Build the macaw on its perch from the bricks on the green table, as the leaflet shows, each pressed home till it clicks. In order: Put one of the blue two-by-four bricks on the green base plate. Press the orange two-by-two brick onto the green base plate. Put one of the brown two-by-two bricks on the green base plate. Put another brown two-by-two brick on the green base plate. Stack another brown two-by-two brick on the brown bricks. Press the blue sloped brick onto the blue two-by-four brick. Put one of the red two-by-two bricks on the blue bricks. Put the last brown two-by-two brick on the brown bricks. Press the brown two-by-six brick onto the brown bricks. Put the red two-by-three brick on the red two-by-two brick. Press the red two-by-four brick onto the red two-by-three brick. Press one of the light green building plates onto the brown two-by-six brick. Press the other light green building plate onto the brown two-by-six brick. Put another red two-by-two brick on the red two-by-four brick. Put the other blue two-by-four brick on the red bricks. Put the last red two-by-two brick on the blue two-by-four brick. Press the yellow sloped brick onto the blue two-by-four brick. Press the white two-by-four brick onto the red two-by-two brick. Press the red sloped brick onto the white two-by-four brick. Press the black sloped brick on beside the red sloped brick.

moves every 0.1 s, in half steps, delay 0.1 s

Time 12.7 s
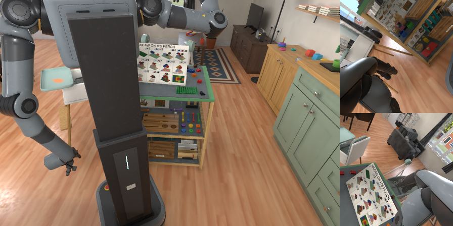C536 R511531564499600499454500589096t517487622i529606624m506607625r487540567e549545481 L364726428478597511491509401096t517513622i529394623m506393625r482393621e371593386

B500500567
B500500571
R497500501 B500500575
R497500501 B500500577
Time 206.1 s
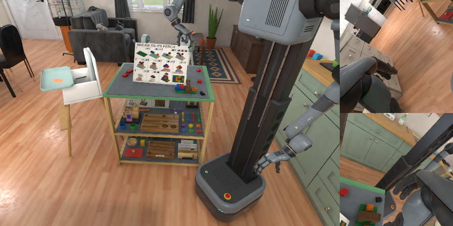C536 R526596579500600500589500454059t517509624i527584625m506584625r487540566e549477577 L628708410490597478599509493096t517513622i529394623m506393625r482393621e671576420

B537497421
B535497427
B532497432
R500500500 B531497435
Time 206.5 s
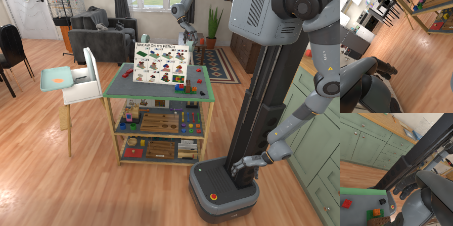C536 R536596592500600500576500435059t517509624i527584625m506584625r487540566e559477585 L597708405485597481595509471096t517513622i529394623m506393625r482393621e641576404

B529498440
B526498447
B523498452
B521498455
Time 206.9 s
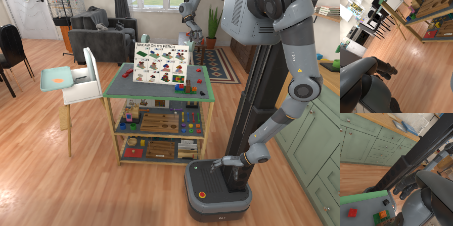C536 R547596601500600500563500422059t517509624i527584625m506584625r487540566e567477590 L571708406482597484588509454096t517513622i529394623m506393625r482393621e615576397

B518498461
R500500500 B515499468
B512499475
B509499481
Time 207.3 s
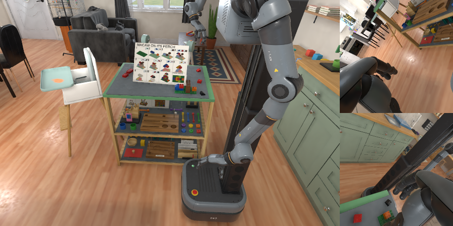C536 R554596606500600500553500415059t517509624i527584625m506584625r487540566e573477593 L555708409480597487582509443096t517513622i529394623m506393625r482393621e597576395

L503500499 B506499487
R501500498 B503499493
hold
hold
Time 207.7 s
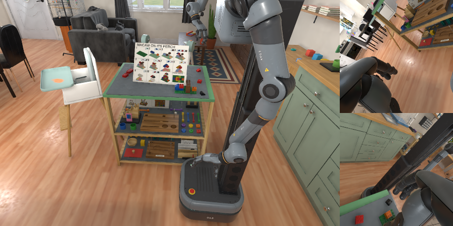C536 R556596607500600500550500413059t517509624i527584625m506584625r487540566e575477593 L550708411480597487580509440096t517513622i529394623m506393625r482393621e592576395

hold
hold
hold
hold
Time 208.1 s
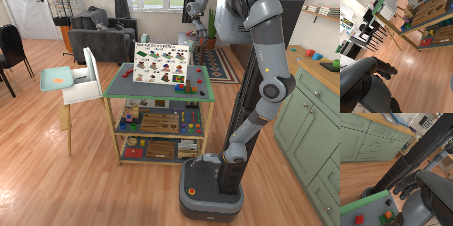C536 R556596607500600500550500413059t517509624i527584625m506584625r487540566e575477593 L550708411480597487580509440096t517513622i529394623m506393625r482393621e592576395

hold
hold
B500500503
B500500513
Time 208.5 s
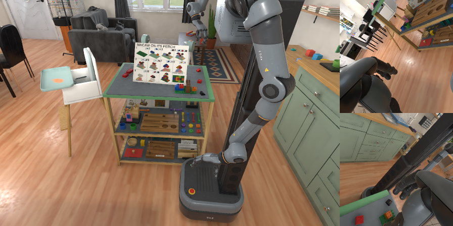C536 R557596607500600500549500413059t517509624i527584625m506584625r487540566e575477593 L550708411480597487579509440096t517513622i529394623m506393625r482393621e591576395

B500500524
B500500526
R497500498 B500500515
B504500503
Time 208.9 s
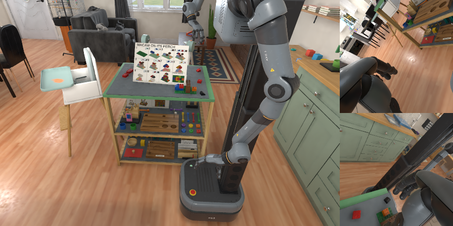C536 R549596606500600500555500416059t517509624i527584625m506584625r487540566e569477593 L554708409480597486583509445096t517513622i529394623m506393625r482393621e596576395

R503500502 B510500498
B516500499
B523500503
B530500505
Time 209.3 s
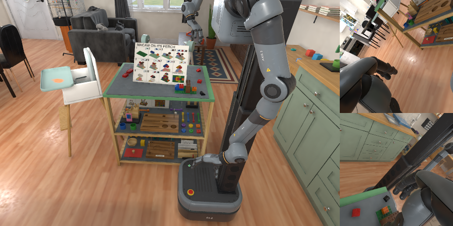C536 R547596606500600500553500415059t517509624i527584625m506584625r487540566e566477593 L549708410480597486582509444096t517513622i529394623m506393625r482393621e591576395

B536501507
B542501507
B548501505
B552501503
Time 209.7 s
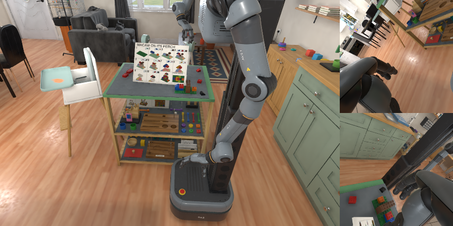C536 R529596607500600500554500416059t517509624i527584625m506584625r487540566e550477593 L532708410480597486582509444096t517513622i529394623m506393625r482393621e576576396

B556501503
B561501503
R497500498 B565501502
B569502501
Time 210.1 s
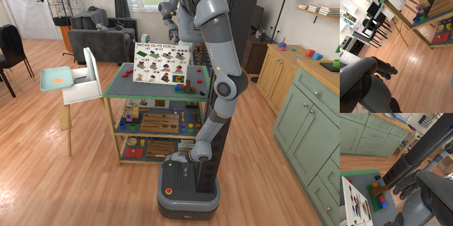C536 R504596608500600500554500416059t517509624i527584625m506584625r487540566e526477594 L507708411480597486582509444096t517513622i529394623m506393625r482393621e552576397

B570501500
B571501498
B573501497
B574501498
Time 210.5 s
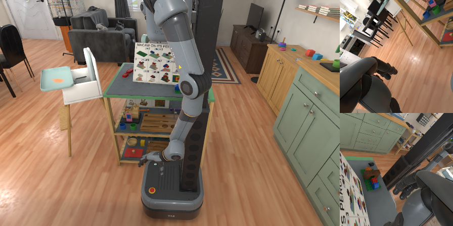C536 R473596609500600500554500416059t517509624i527584625m506584625r487540566e496477595 L476708412480597486583509444096t517513622i529394623m506393625r482393621e523576398

B573501497
B572501497
B572501497
B568501497
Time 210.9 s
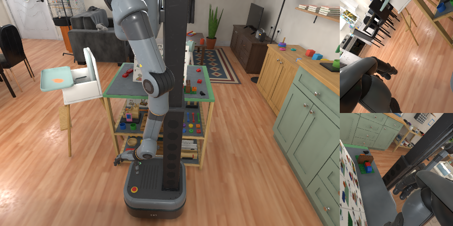C536 R441596610500600500554500416059t517509624i527584625m506584625r487540566e464477596 L445708413480597486582509444096t517513622i529394623m506393625r482393621e491576399

B565500497
B563500497
B559500497
B554500499
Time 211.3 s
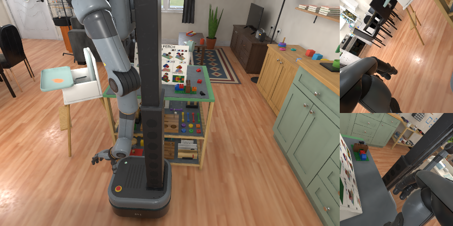C536 R414596611500600500553500415059t517509624i527584625m506584625r487540566e436477598 L416708414480597486582509444096t517513622i529394623m506393625r482393621e461576400

B550500499
B543500499
B538500499
B532500500
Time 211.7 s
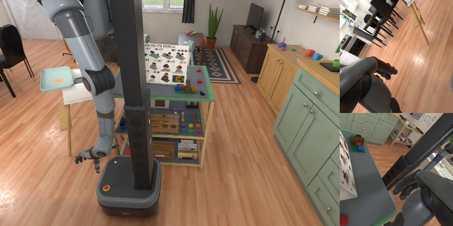C536 R393596612500600500553500415059t517509624i527584625m506584625r487540566e415477599 L395708415481597486582509443096t517513622i529394623m506393625r482393621e440576401

B526500500
B518500500
B512500500
hold
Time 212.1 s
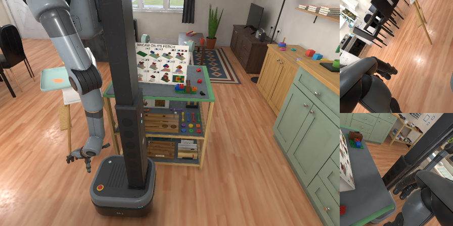C536 R383596613500600500553500415059t517509624i527584625m506584625r487540566e404477599 L385708416480597487582509443096t517513622i529394623m506393625r482393621e428576401

hold
hold
hold
hold
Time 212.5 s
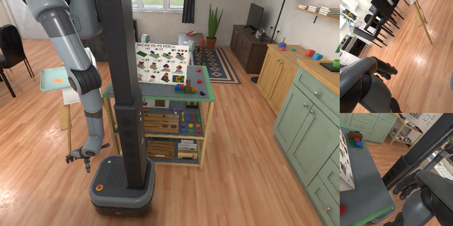C536 R384596613500600500553500415059t517509624i527584625m506584625r487540566e403477599 L385708416480597487582509443096t517513622i529394623m506393625r482393621e427576402

hold
hold
hold
hold
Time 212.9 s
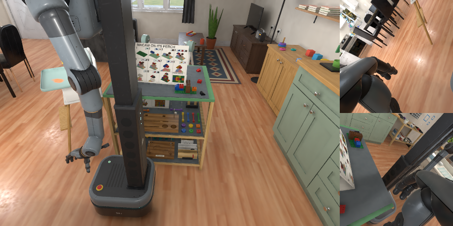C536 R383596613500600500553500415059t517509624i527584625m506584625r487540566e402477599 L385708416480597486582509443096t517513622i529394623m506393625r482393621e427576402

hold
R500508500e500508500 L500508500e500508500
R498524499e500524500 L500524500e500524500
R498540499e499540502 L498540499e496540502
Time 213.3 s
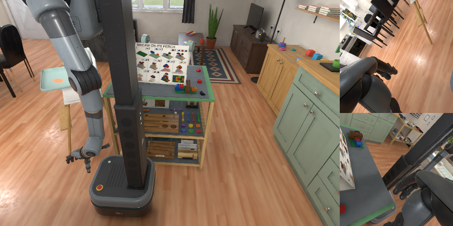C536 R383597612500600500553500415059t517509624i527584625m506584625r487540566e402478599 L385709416480597486582509443096t517513622i529394623m506393625r482393621e427576402

R500550500e500548504 L498550499e489550507
R502550501e500548504 L500550500e489548507
R500544500e499544502 L500544500e494544501
R500540500e500540500 L502540501e501540498
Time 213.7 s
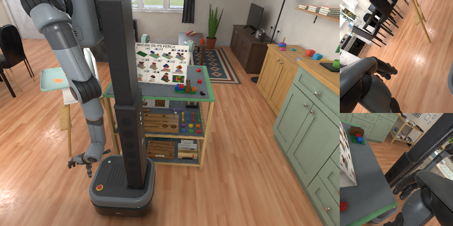C536 R383608613500600500553500415059t517509624i527584625m506584625r487540566e402487600 L385720416480597486582509443096t517513622i529394623m506393625r482393621e425586403

R500532500e500536496 L500534500e510536495
R500518500e501522494 L501520498e518522490
L501506498
hold
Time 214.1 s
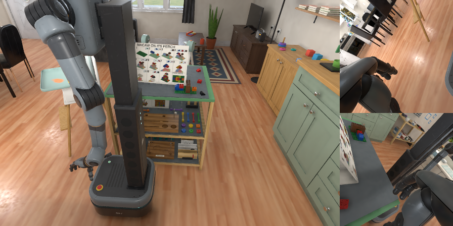C536 R383613613500600500553500415059t517509624i527584625m506584625r487540566e402495599 L385726416480597486582509443096t517513622i529394623m506393625r482393621e427593402

hold
hold
R500504500
R503512499500498500500
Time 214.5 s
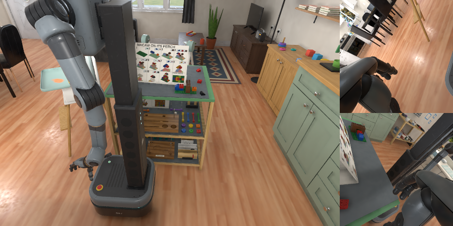C536 R383613613500600500553500415059t517509624i527584625m506584625r487540566e402495599 L385725416480597486582509443096t517513622i529394623m506393625r482393621e427593401

R508526503500494500500
R516552505500486500500
R522576507500476500500
R536588511500466500500
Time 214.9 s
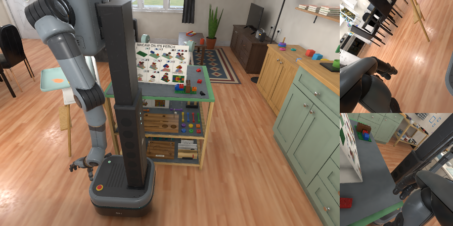C536 R386622613500600500559500420059t517509624i527584625m506584625r487540566e402499602 L385726416480597487582509443096t517513622i529394623m506393625r482393621e427593402

R548590514502460501500
R560586514502458501500
R564582514502456501500
R555586513500458500500
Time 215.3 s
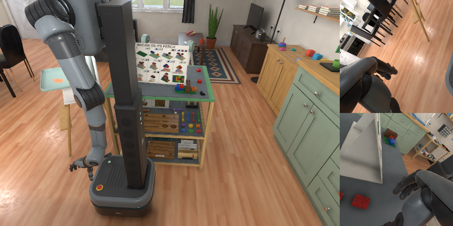C536 R397641616500600500580500440059t517509624i527584625m506584625r487540566e403513607 L385725416480597486582509443096t517513622i529394623m506393625r482393621e427593402

R540590511500464500500
R528580508503474499500
R520568506503482499500
R511546502
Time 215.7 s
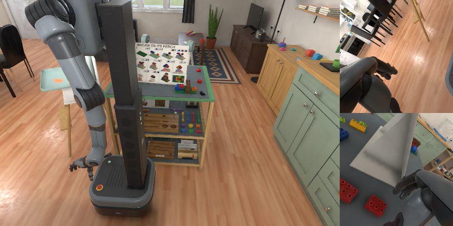C536 R405659618500600500592500461059t517509624i527584625m506584625r487540566e404528609 L385725416480597486582509443096t517513622i529394623m506393625r482393621e427593401

R507526500
R503512499
R500504500
hold
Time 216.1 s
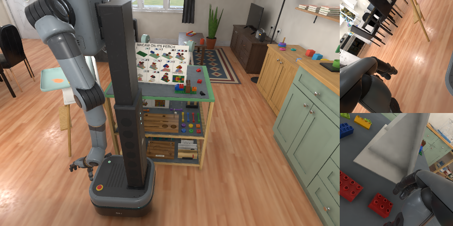C536 R407664618500600500593500463059t517509624i527584625m506584625r487540566e404535609 L385726416480597487582509443096t517513622i529394623m506393625r482393621e427593402

hold
R514502509500502500500t500503500i500497500m500497500
R524504515500504500500t500505500i500495500m500495500
R520508513m500495500
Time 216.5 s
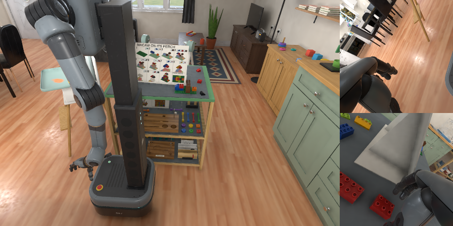C536 R408664620500600500593500462056t517510624i527583625m506583625r487540566e404535609 L385726416480597487582509443096t517513622i529394623m506393625r482393621e427593402

R508514505t500504500i500496500m500496500
R502522501t500505500i500497500
R500528500t500501500i500499500
R500528500t500504500i500497500m500497500
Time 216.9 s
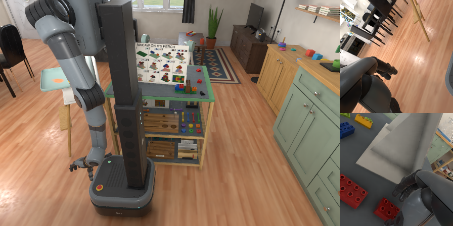C536 R410668621500600500592500462046t517516624i526578625m506578625r487540566e405538608 L385726416480597487582509443096t517513622i529394623m506393625r482393621e427593402

R500522500t500499500i500500499m500500499
R501512498i500501500m500501500
Rt500499500i500501500
hold
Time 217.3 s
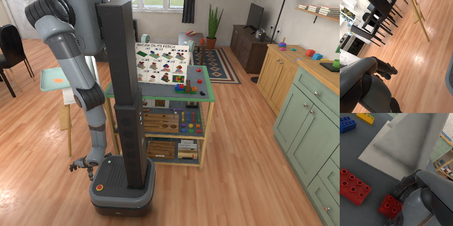C536 R410672621500600500592500462046t517515624i526578624m506578624r487540566e405543608 L385726416480597486582509443096t517513622i529394623m506393625r482393621e427593402

hold
Rt500505500i500495500m500495500
hold
Rt500505500i500495500m500495500
Rt500504500i500495500m500495500
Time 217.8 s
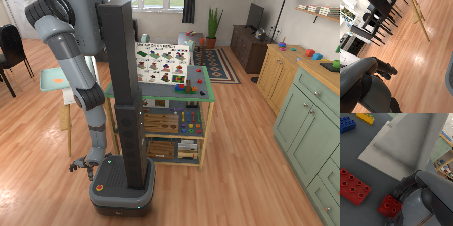C536 R410672621500600500592500462039t517519624i526574625m506575625r487540566e405543608 L385726416480597486582509443096t517513622i529394623m506393625r482393621e427593402

Rt500504500i500495500m500495500
Rt500504500i500495500m500495500
Rt500505500i500495500m500495500
Rt500501500i500499500m500499500
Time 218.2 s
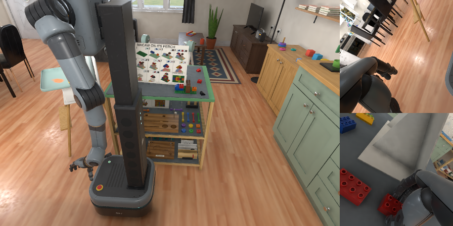C536 R410672621500600500592500462029t517523624i525568625m506569625r487540566e405543608 L385726416480597487582509443096t517513622i529394623m506393625r482393621e427593402

Rt501512497i500495499m500495498r500500499
Rt502524493i499490497m500489496r500500497
Rt503531489i499485495m500485494
Rr500500497
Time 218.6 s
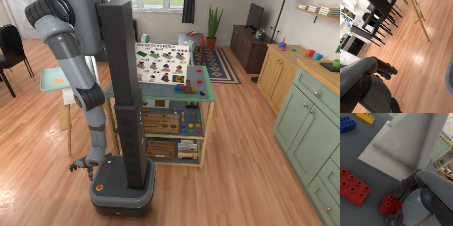C536 R410672621500600500592500462026t517525623i525568625m506568625r487540564e405543608 L385726416480597486582509443096t517513622i529394623m506393625r482393621e427593402

Rt503530489i499484495m500484493r500500497
hold
Rr500500497
hold
Rt504530489r500501497
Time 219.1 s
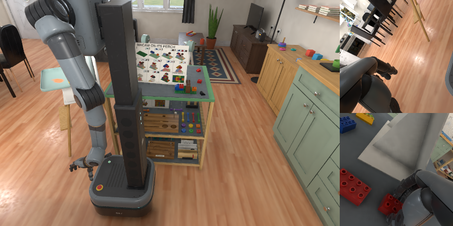C536 R410672621500600500592500462025t516526623i525567624m506568625r487540560e405543608 L385726416480597487582509443096t517513622i529394623m506393625r482393621e427593402

hold
hold
Rr500501499
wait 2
R500492500
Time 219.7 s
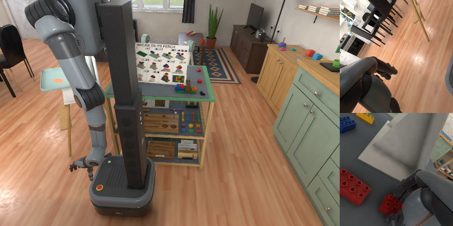C536 R410672621500600500592500462025t516526623i525567624m506568625r487542557e405543608 L385726416480597486582509443096t517513622i529394623m506393625r482393621e427593402

R500482500
R499462494
R497440486
R495428464500502500500
